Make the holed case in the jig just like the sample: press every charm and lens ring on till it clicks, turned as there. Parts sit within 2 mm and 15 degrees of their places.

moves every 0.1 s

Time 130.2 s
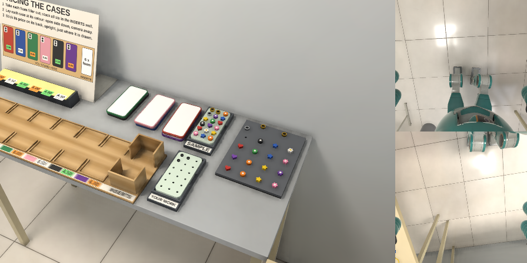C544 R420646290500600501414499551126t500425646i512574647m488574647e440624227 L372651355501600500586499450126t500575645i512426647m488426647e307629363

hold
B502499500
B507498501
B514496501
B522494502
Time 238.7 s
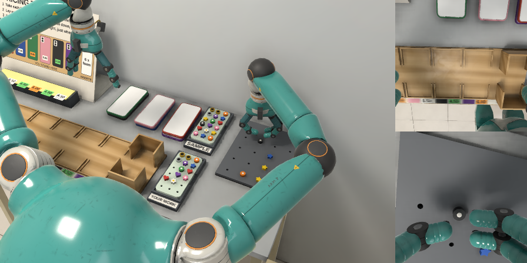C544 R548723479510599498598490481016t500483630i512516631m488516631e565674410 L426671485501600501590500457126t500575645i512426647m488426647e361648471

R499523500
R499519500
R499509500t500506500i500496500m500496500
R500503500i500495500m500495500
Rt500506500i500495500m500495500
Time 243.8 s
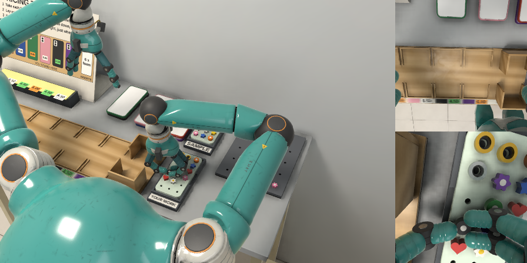C544 R478727444511599498598489483007t500487630i512511631m488511630e544671427 L426671485501600501590500457126t500575645i512426647m488426647e361648471

Rt500497500i500503500m500503500
hold
Rt500499500
R501498500
R501490500m500502502
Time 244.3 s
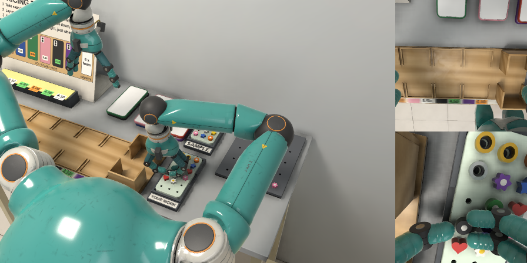C544 R478727444511599498598489483011t500485629i512513630m488513630e544671427 L426671485501600501590500457126t500575645i512426647m488426647e361648471

R509484501t500498500i500503500m500504501
R523482502500501500500
R540486504500502500500m500502500e530492476
R553492505500502500500
R559497505500502500500
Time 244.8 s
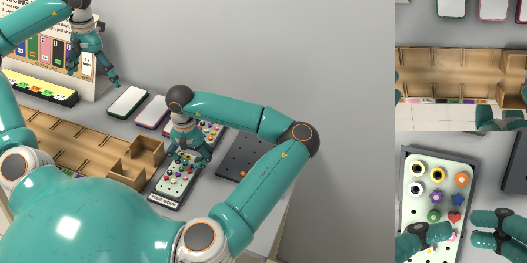C544 R497719446510599498598490481016t500483629i512516630m488516630e556668417 L426671485501600501590500457126t500575645i512426647m488426647e361648471

R561500506500502500500
R561500506500502500500
R561500506500502500500
R561501506500502499500e521503466
R561504506500502499500e517501468
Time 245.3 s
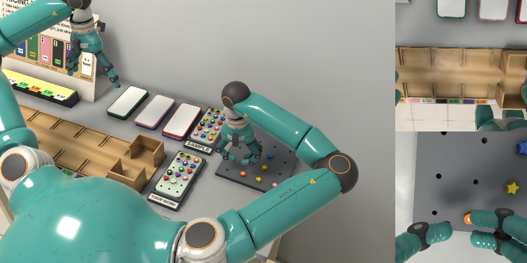C544 R532720450510599498597490477016t500483629i512516630m488516630e573671396 L426671485501600501590500457126t500575645i512426647m488426647e361648471

R553507505500502500500
R541509503500502500500
R525507503
R510503501
hold
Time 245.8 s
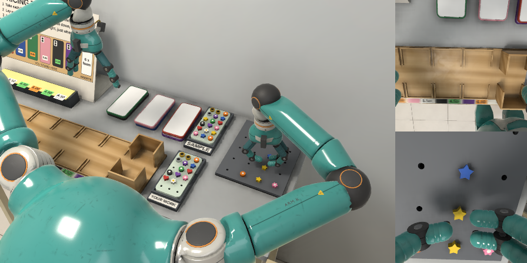C544 R548723451510599497596490475016t500483629i512516630m488516630e577673387 L426671485501600501590500457126t500575645i512426647m488426647e361648471

R500500500
hold
R499506501
R499516501
R499518500
R499512500
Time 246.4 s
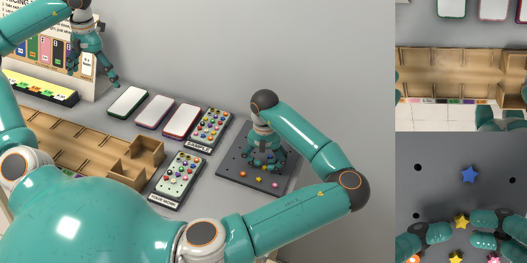C544 R547728451510599497596490475016t500483629i512516630m488516630e578675388 L426671485501600501590500457126t500575645i512426647m488426647e361648471

R500506500t500506500i500495500m500495500
hold
Ri500495500m500495500
Rt500503500i500495500m500495500
Rt500498500i500495500m500499500
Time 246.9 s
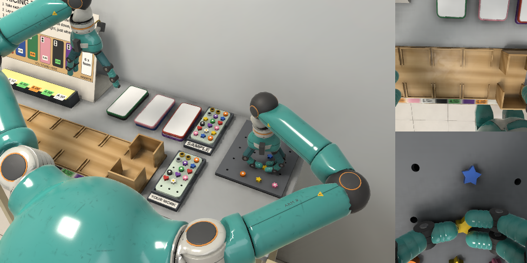C544 R547730451510599497596490475006t500488630i512511631m488511631e578676388 L426671485501600501590500457126t500575645i512426647m488426647e361648471

Rt500500499i500499499m500499499
Rt500502497i500499498m500498498
Rt500503498
Ri500499499
hold
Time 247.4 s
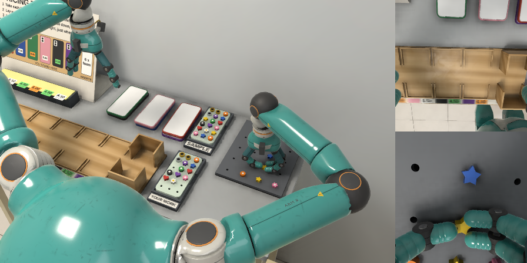C544 R547730451510599497596490475006t500488629i512511630m488511630e578676388 L426671485501600501590500457126t500575645i512426647m488426647e361648471

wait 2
R500498500
R500494500
R498489500
R496485500
R488482500
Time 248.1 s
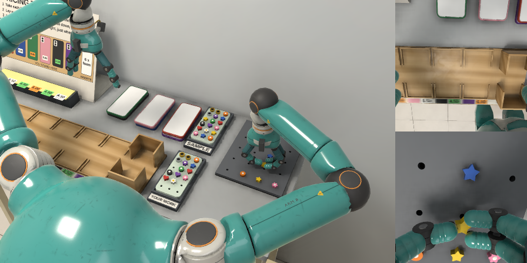C544 R547725451510599498596490475006t500488629i512511630m488511630e577674388 L426671485501600501590500457126t500575645i512426647m488426647e361648471

R476480500i500498499m500498499
R463484499e489490520
R451491500e484491528
R445497499
R442500499500499500500m500497499
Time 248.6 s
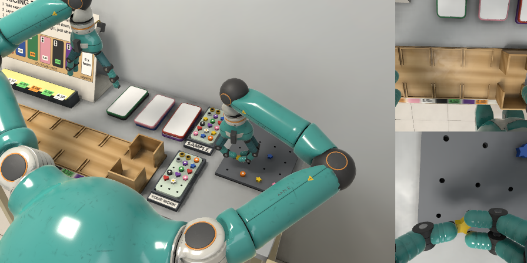C544 R524719451510599497596490475006t500488629i512511630m488511630e571670400 L426671485501600501590500457126t500575645i512426647m488426647e361648471

R443500499500499500500t500503499
R443500499i500497499
R443501499
R443502499e463494533
R450503499
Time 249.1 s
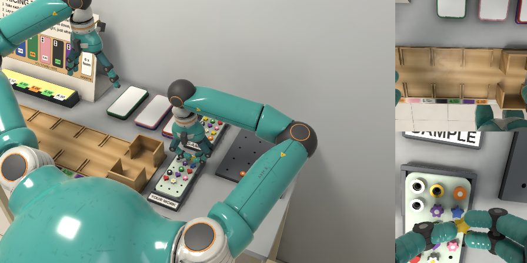C544 R492719450511599497596489476006t500488629i512511631m488511631e553668420 L426671485501600501590500457126t500575645i512426647m488426647e361648471

R461504500500499500500
R477503500
R491501500
hold
R500500500500500501500
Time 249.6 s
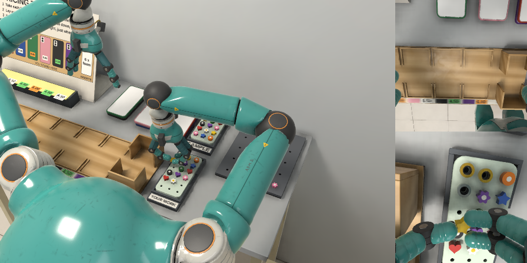C544 R481720450511599497597489476006t500488629i512511631m488511631e544668426 L426671485501600501590500457126t500575645i512426647m488426647e361648471

hold
R500504500
R500511500500498500500
R500514500500497500500
R499513499
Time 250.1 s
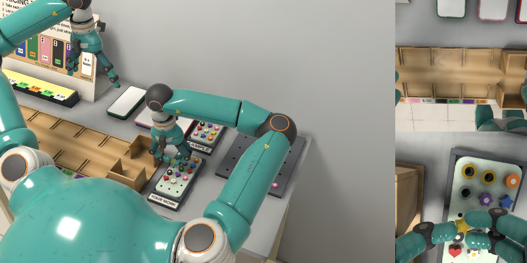C544 R481722450509600499597491478006t500488629i512511631m488511631e545670426 L426671485501600501590500457126t500575645i512426647m488426647e361648471

R499515499
R499515500
R498515500
hold
hold
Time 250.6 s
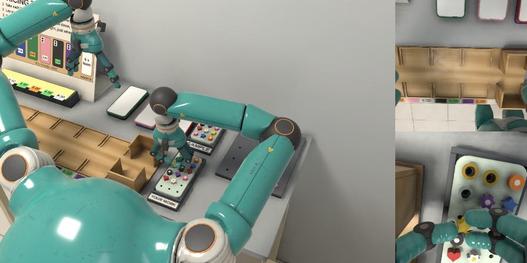C544 R481724450505600500598495479006t500488629i512511631m488511631e547671425 L426671485501600501590500457126t500575645i512426647m488426647e361648471

hold
R498506500
R498500500
R497499500
R497500501
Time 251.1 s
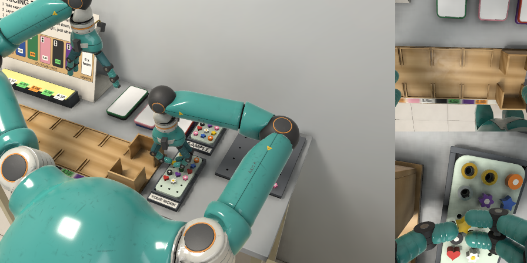C544 R481723450508600498597492479006t500489629i512512631m488511631e546671425 L426671485501600501590500457126t500575645i512426647m488426647e361648471

hold
hold
R498503501
R497505501
R497508500
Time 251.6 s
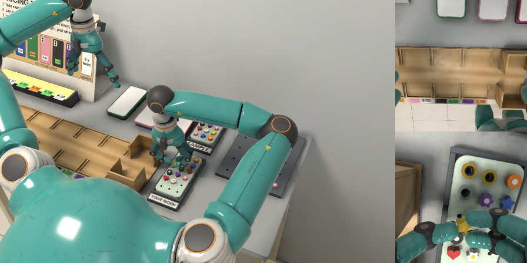C544 R481723450508600499597492479006t500489629i512512631m488511631e546670426 L426671485501600501590500457126t500575645i512426647m488426647e361648471

R497510500
R498512500
R498514500
hold
hold
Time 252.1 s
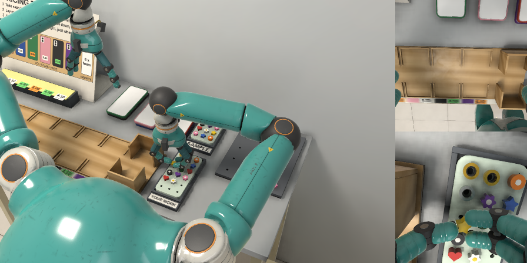C544 R481723450505600500598495479006t500489629i512512631m488511631e547671425 L426671485501600501590500457126t500575645i512426647m488426647e361648471

R498513500
hold
R498512500
R498506500
R498500500
R498500500
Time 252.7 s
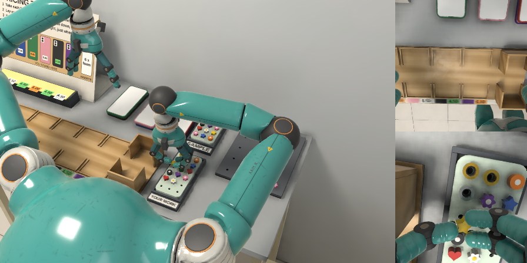C544 R481723450506600499597493479006t500489629i512512631m488511631e546671425 L426671485501600501590500457126t500575645i512426647m488426647e361648471

hold
hold
hold
R498503501
R498505501
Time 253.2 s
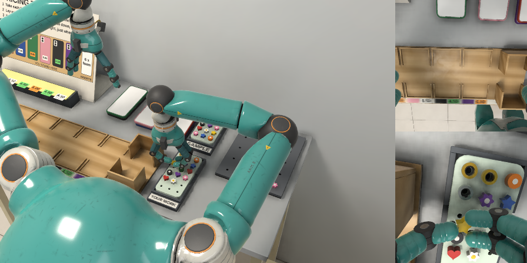C544 R481723450509600498597491479006t500489629i512512631m488511631e545670426 L426671485501600501590500457126t500575645i512426647m488426647e361648471

R498508501
R498510501
R498512501
R498514501
hold
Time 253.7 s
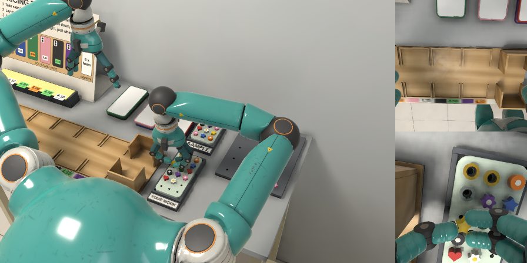C544 R481723450506600500598495479006t500489629i512512631m488511631e547671425 L426671485501600501590500457126t500575645i512426647m488426647e361648471

hold
hold
R498503500
R498496500498500494500
R498494500500495494500e490489504
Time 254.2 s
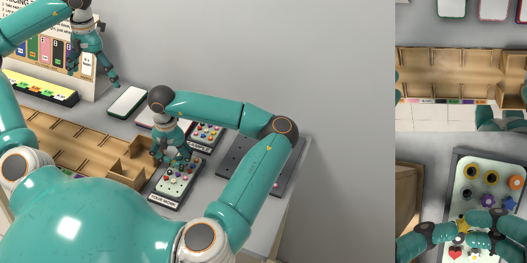C544 R480722450508600499598493480006t500488629i512511631m488511631e546671425 L426671485501600501590500457126t500575645i512426647m488426647e361648471

R498496500502490495500e491490503
R500499499504487496500
R501500499504488497500
R501499500502493498500
R500500500
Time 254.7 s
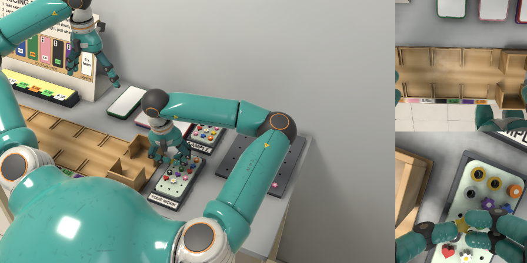C544 R480722450512599506599488498006t500488629i512511631m488511631e545668426 L426671485501600501590500457126t500575645i512426647m488426647e361648471

hold
R500500500500500500500
R500501500
R500505500
R500509499
R500509499
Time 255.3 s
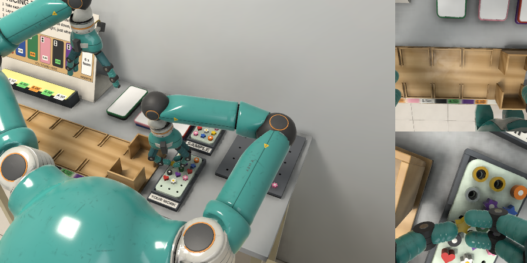C544 R480724450513599506599488498006t500488629i512511631m488511631e545669426 L426671485501600501590500457126t500575645i512426647m488426647e361648471

R500507500
R500506500
R500505500
R500503500
hold
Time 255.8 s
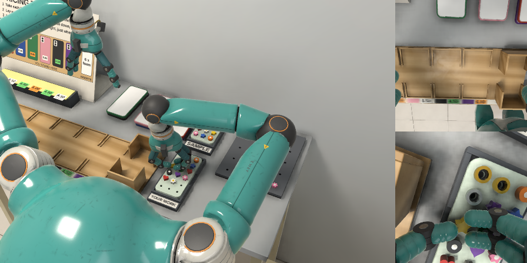C544 R481726450513599506599487498006t500488629i512511631m488511631e545671426 L426671485501600501590500457126t500575645i512426647m488426647e361648471

hold
R500503500
R500505500
hold
R500504500500500501500
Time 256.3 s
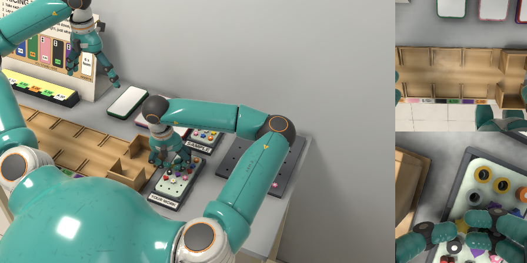C544 R481727450513599507599487498006t500488629i512511631m488511630e545671426 L426671485501600501590500457126t500575645i512426647m488426647e361648471

hold
hold
Rt500502499i500499499m500499500
Rt500501500i500499500m500499500
Rt500498500i500502500m500502500
Rt500497500i500503500m500503500
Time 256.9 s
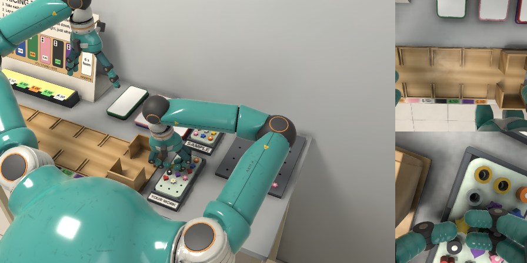C544 R480727450512599507599488497007t500488629i512511631m488511629e545671426 L426671485501600501590500457126t500575645i512426647m488426647e361648471

hold
hold
R500499500m500502502
R500492500m500502503
R505489500498500501500m500502502
